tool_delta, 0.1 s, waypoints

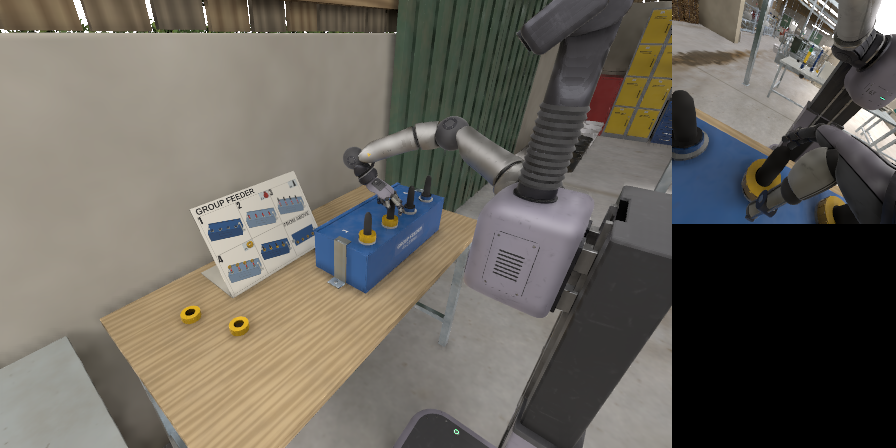R 176 492 961, 27 93 25, 67 0 -74, 81, tips 12 -8 104, 20 86 105, 5 86 105, -8 34 54. Base. Camera 713, 0 50 86, 100 0 0

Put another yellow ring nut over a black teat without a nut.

R509499478514501465500t500500499i500501500m501500500r500500501 B500500500
